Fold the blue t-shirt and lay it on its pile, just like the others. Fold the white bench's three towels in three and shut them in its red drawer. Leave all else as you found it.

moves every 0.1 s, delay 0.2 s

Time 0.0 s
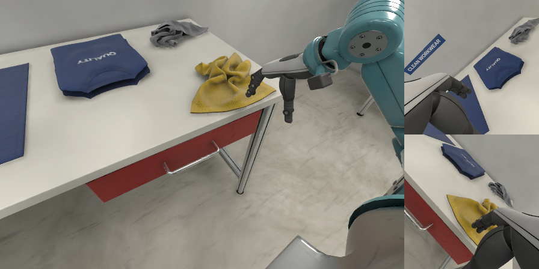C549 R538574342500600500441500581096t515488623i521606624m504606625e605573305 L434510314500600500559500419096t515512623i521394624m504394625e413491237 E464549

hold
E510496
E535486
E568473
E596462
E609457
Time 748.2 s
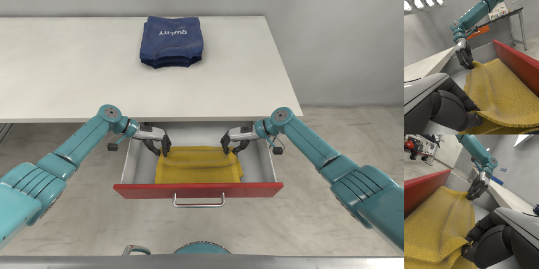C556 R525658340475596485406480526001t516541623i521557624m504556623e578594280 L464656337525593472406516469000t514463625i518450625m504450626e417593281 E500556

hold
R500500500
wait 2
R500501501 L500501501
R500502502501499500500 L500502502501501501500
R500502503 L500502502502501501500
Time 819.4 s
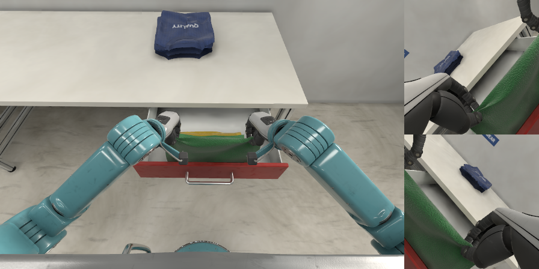C556 R535619328498599510484490598003t517541623i521559625m504559625e593601256 L478619329502599511482511402004t517459623i521441625m504440624e417604263 E500556

R500505500 L499505501
R500506501 L500505501
R500507501 L500506501
R500507502 L500507502
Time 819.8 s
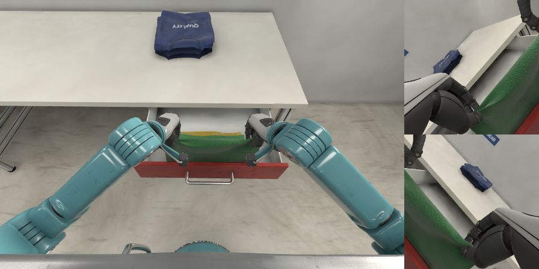C556 R535620328498599510484490598003t517541623i521559625m504559625e593601256 L478621329502599511482511402004t517459623i521441625m504440624e417604262 E500556

R500508502 L500508502
R500508503 L500509503
R499509504 L499509504
R499509505 L499509505
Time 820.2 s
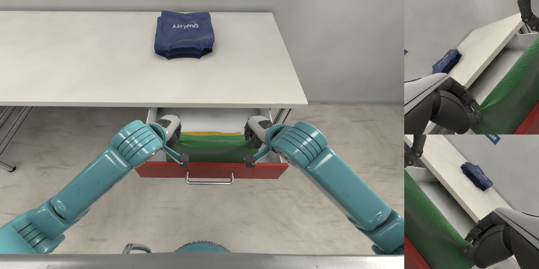C556 R535624329498599510484490598003t517541623i521559625m504559625e593601255 L478623329502599511482511402004t517459623i521441625m504440624e417604261 E500556

R500509506 L499509505
R500508506 L500509506e497498502
R500508506 L500508506
R499507506 L499507506
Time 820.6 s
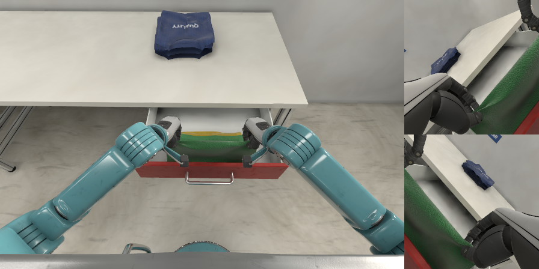C556 R535627331498599510484490598003t517541623i521559625m504559625e593602255 L478627331501599511482511402004t517459623i521441625m504440624e417604261 E500556

R500507506501500500500 L499506505
R500506505 L500506505
R500506504 L500505505
R499504504 L500505505501500500500
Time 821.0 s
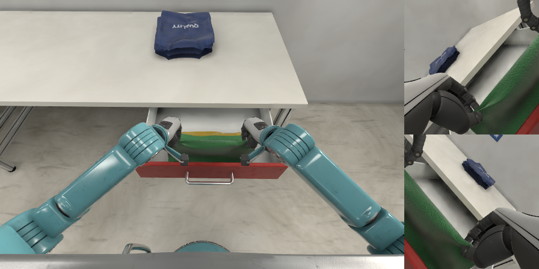C556 R535631333498599511484489598003t517541623i521559625m504559625e592602255 L478631334502599511482511402004t517459623i521441625m504440624e416604261 E500556

R500504504501500500500 L499504504
R500504503 L500503502
R500503502 L500503502501500499500
R500502502 L500502502
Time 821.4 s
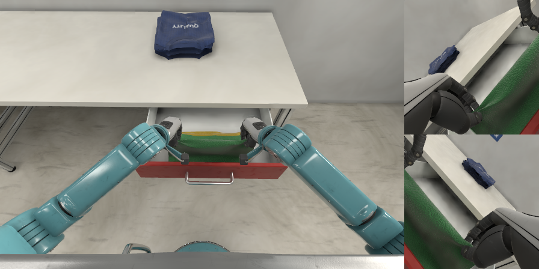C556 R535633335498599511484488598003t517541623i521559625m504559625e591602255 L478633336502599511482511402004t517459623i521441625m504440624e416604262 E500556

R500502502 L499502502
R500502502 L500502503
R500503503 L500503503
R500503503 L500503503
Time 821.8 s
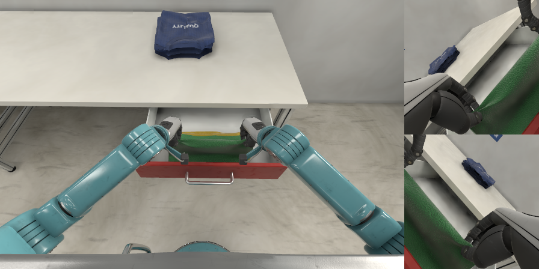C556 R535634336498599512484488598003t517541623i521559625m504559625e591603255 L478634337502599512482512402004t517459623i521441625m504440624e416604261 E500556

R500503503501500500500 L499504503
R500504504 L500504504
R500505505 L500504505
R500506506e500499504 L500505506501500500500
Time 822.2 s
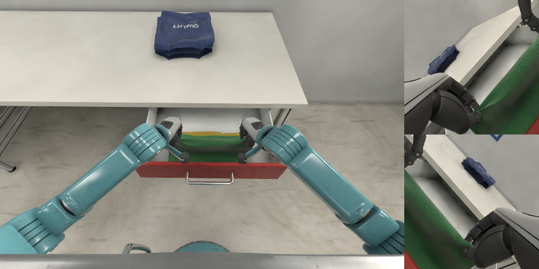C556 R535635337498599512484488598003t517541623i521559625m504559625e590603256 L478635338502599512482512402004t517459623i521441625m504440624e417604262 E500556

R499507507e500499504 L499507507
R500507508501500501500 L500508508
R500507509 L500508509
R500509509 L500509509501500500500
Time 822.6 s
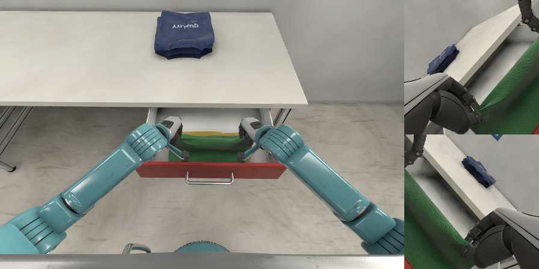C556 R535638340498599512484487598003t517541623i521559625m504559625e590602257 L477638341502599513482513403004t517459623i521441625m504440624e417604262 E500556

R500510510501500500500 L499510509
R500510510 L500510510
R500510511 L500510511501500500500
R500511511501500500500 L499510512
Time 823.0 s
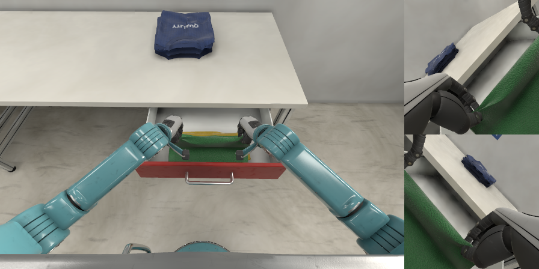C556 R534641344497599514484486598003t517541622i521559625m504559625e588603258 L477642344502599514482514403004t517459623i521441625m504440624e419604264 E500556

R500511511 L499511511
R500510510501500500500 L500510510501500499500
R500510510 L500510510
R499509509 L499509510501500500500
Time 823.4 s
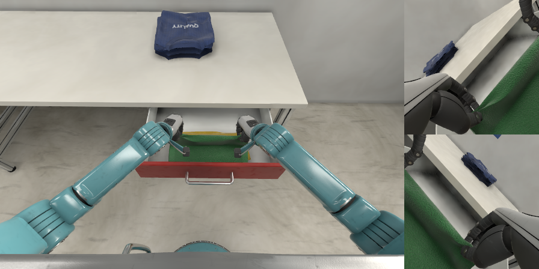C556 R534646348498599515484485598003t517541622i521559625m504559625e586603261 L477646349502599514482515403004t517459623i521441625m504440624e421603266 E500556

R499508508501500500500 L499509509
R500508508 L500508507501501500500
R500508507 L500507506
R500506506501500500500 L500506506501500500500
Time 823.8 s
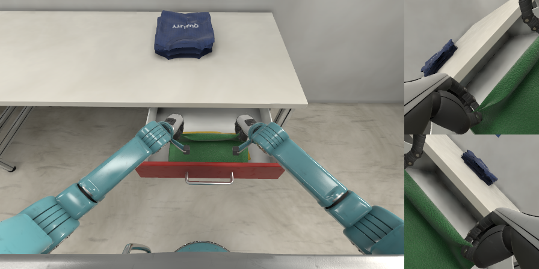C556 R534650353498599516484484597003t517541622i521559625m504559625e583603263 L477650354503599516482516403004t517459623i521441625m504440624e423603268 E500556

R500505505 L500506505
R500504504 L500504504
R500504504 L499504504
R500503503 L499503504501500500500
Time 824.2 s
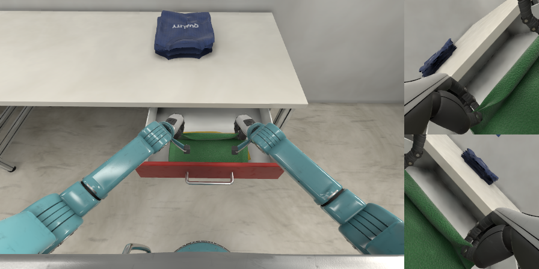C556 R534653355497599517484483597003t517541622i521559625m504559625e581603264 L477653356503599516482517403004t517459623i521441625m504440624e424603269 E500556

R500503503 L500503503
hold
hold
hold
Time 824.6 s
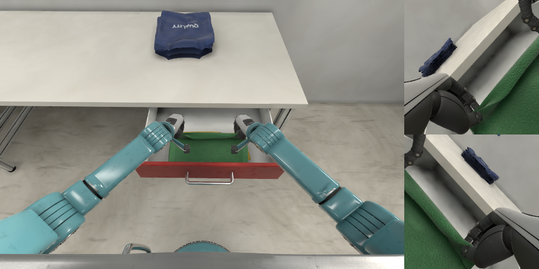C556 R534654357498599517484483597003t517541622i521559625m504559625e580603265 L477654358503598517482517403004t517459623i521441625m504440624e425603269 E500556

R500501501 L500500501
R500501502 L500501503
R500501504 L500501505
R500502506 L500502505
R500503507 L500503506
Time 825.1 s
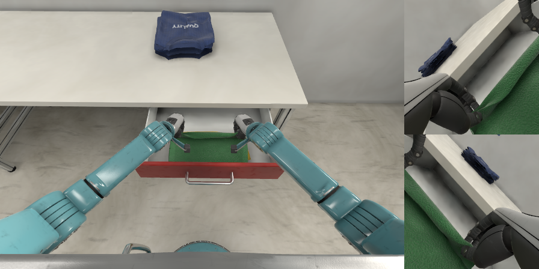C556 R534655358498599517484483597003t517541622i521559625m504559625e580603266 L477655359503598517482518403004t517459623i521441625m504440624e426602270 E500556

R500503507 L500504507
R501504507 L500504508
R501505507 L500504507
R500505506 L500505505
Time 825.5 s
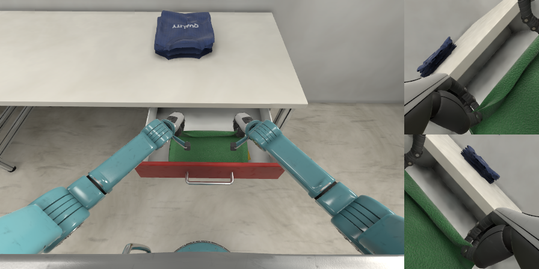C556 R534656360498599517484483597003t517541622i521559625m504559625e579602267 L477656361503598517482517403004t517459623i521441625m504440624e427602272 E500556

R499504505 L500505504
R500504503 L500503504
R500503502 L500502503
L500501501
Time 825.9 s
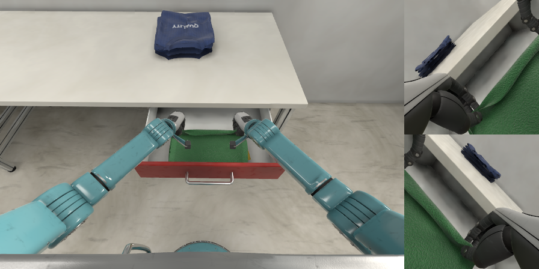C556 R534658363498599517484483597003t517541622i521559625m504559625e577602270 L477658363503598517482517403004t517459623i521441625m504440624e429601273 E500556

hold
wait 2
R500500500499500500500 L500500500499500500500
R500500500498500500500 L500500500497500500500
R501499500497500500500 L500500500496500500500
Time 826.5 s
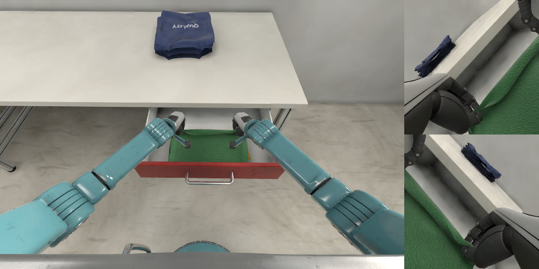C556 R534659363498599517484483597003t517541622i521559625m504559625e576601270 L477658364503598517482517403004t517459623i521441625m504440624e429601274 E500556

R501499500496500499500 L500500500496500501500
R500499501495500499500 L500499500495500501500
R500500500494500499500 L500499501494500501500
R500500500492500499500 L499499501493500502500
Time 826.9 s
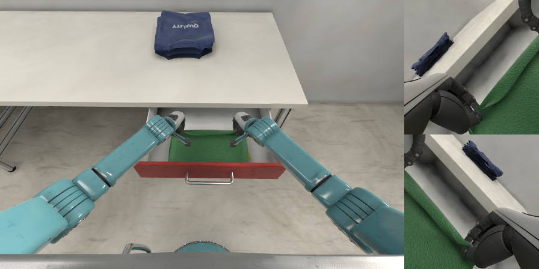C556 R534658363498599512484488598003t517541623i521559625m504559625e576600272 L477658364502599512482512402004t517459623i521441625m504440624e430599276 E500556

R500499501491500499500 L499499501492500502500
R500499501490500498500 L500499500490500502500
R501499500490500498500 L500500501490500502500i500510497
R501499501490500498500 L500500501490500502500
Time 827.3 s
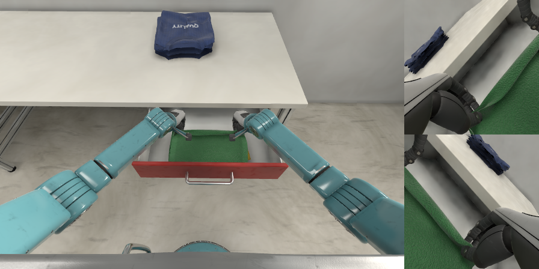C556 R534658363499600502484498599003t517541623i521559625m504559624e575598276 L477658363500600503482503402004t517460623i521441625m504441624e431597279 E500556

R501500501490500499500 L499500501490500502500
R501501502490500499500 L498500502490500502500
R501500502491500498500 L499500501491500502500
R501500501492500498500 L499500501492500501500
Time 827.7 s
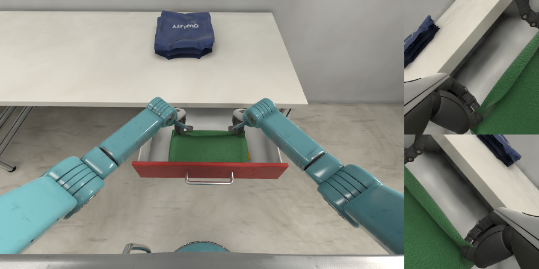C556 R534658362502599485484515598003t517541623i521559625m504559624e571594283 L477658363497599486482485403004t517460623i522442625m505441624e436592287 E500556

R501500500493500499500 L499500501493500501500
R501500501495500499500 L499500501494500501500
R501500501496500499500 L499500500495500501500
R501500500496500499500 L499500500497500501500
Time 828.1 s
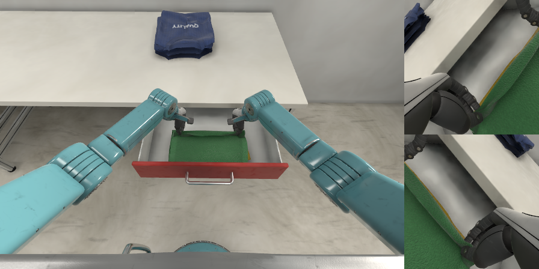C556 R535658362504597474484526595003t517541623i521558625m504559624e567590288 L477658363495597475482474405004t517461623i522443625m505441624e441587291 E500556

R501500501497500499500 L499500501498500501500
hold
hold
hold
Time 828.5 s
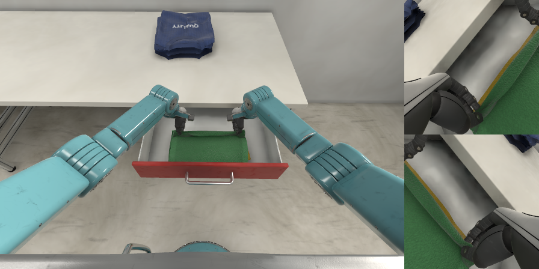C556 R535658362505595470484531594003t517541623i521558625m504559624e565588290 L477658363495595470482470406004t517461623i522443625m505442624e442586292 E500556

R502500500501500500500
R502500500502500500500 L499501500502500500500
R502500500503501501500 L499501500503500500500
R501500500504500501500 L498501500504500500500
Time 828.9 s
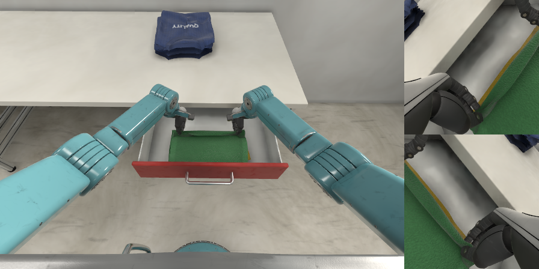C556 R535658362505595470484530594003t517541623i521558625m504559624e565588290 L477658363495595470482470406004t517461623i522443625m505442624e443585293 E500556

R501501500505500501500 L498500501505500500500
R501500501506500500500 L499500501505500499500
R501500501506500500500 L499501500506500499500
R501501501507500501500 L498501501507500499500e487508492
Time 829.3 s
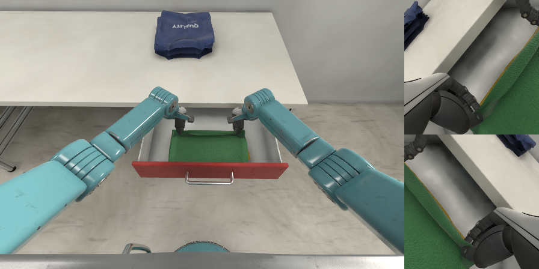C556 R535658363504597476484525596003t517541623i521558625m504559624e568590287 L477658364495597476482475405004t517461623i522443625m505441624e440588291 E500556

R501501501508500501500e512506491 L499501501508500499500
R501501501509500502500 L499500501509500498500
R501500502510500502500 L499500501510500498500
R501500501510500502500 L499501501510500498500
